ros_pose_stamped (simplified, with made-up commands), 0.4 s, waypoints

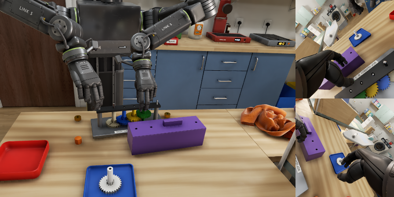R 577 -135 177, 0 0 -100, 92 39 0, 25, tips 12 21 104, 20 58 106, 5 58 105, -8 34 55, -18 33 50. L 504 32 114, 1 0 -100, -100 4 -1, 43, tips 13 -11 104, 20 -66 105, 6 -67 105, -9 -34 56, -18 -33 50. Base. Camera 1121 -180 481, -83 32 -47, 32 94 7
right_pose: {position: {x: 0.5774, y: -0.1352, z: 0.1772}, orientation: {x: -0.552, y: -0.834, z: 0.001, w: 0.002}}
right_gripper: {position: 0.0246}
right_thumb: {thumb_x: 0.0123, thumb_y: 0.0208, thumb_z: 0.1045}
right_index: {index_x: 0.0197, index_y: 0.0581, index_z: 0.1058}
right_middle: {middle_x: 0.0051, middle_y: 0.0579, middle_z: 0.1055}
right_ring: {ring_x: -0.0084, ring_y: 0.0336, ring_z: 0.0555}
right_little: {little_x: -0.0181, little_y: 0.0328, little_z: 0.0503}
left_pose: {position: {x: 0.5042, y: 0.0323, z: 0.1135}, orientation: {x: -0.695, y: 0.719, z: -0.002, w: 0.002}}
left_gripper: {position: 0.0427}
left_thumb: {thumb_x: 0.0127, thumb_y: -0.0113, thumb_z: 0.1045}
left_index: {index_x: 0.0202, index_y: -0.0663, index_z: 0.1053}
left_middle: {middle_x: 0.0056, middle_y: -0.0669, middle_z: 0.1052}
left_ring: {ring_x: -0.0085, ring_y: -0.0337, ring_z: 0.0558}
left_little: {little_x: -0.0176, little_y: -0.0327, little_z: 0.0496}
base: {forward: 0.0000, left: 0.0000, turn_left: 0.000}

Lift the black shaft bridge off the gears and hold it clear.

right_pose: {position: {x: 0.5769, y: -0.1354, z: 0.1772}, orientation: {x: -0.552, y: -0.834, z: 0.001, w: 0.002}}
right_gripper: {position: 0.0248}
right_thumb: {thumb_x: 0.0123, thumb_y: 0.0205, thumb_z: 0.1045}
right_index: {index_x: 0.0197, index_y: 0.0583, index_z: 0.1059}
right_ring: {ring_x: -0.0084, ring_y: 0.0336, ring_z: 0.0556}
right_little: {little_x: -0.0179, little_y: 0.0329, little_z: 0.0504}
left_pose: {position: {x: 0.4656, y: 0.0017, z: 0.1067}, orientation: {x: -0.694, y: 0.720, z: -0.001, w: 0.000}}
left_gripper: {position: 0.0347}
left_thumb: {thumb_x: 0.0127, thumb_y: -0.0157, thumb_z: 0.1046}
left_index: {index_x: 0.0202, index_y: -0.0637, index_z: 0.1053}
left_middle: {middle_x: 0.0056, middle_y: -0.0643, middle_z: 0.1052}
left_ring: {ring_x: -0.0086, ring_y: -0.0338, ring_z: 0.0558}
left_little: {little_x: -0.0173, little_y: -0.0327, little_z: 0.0496}
base: {forward: -0.0001, left: 0.0000, turn_left: 0.000}
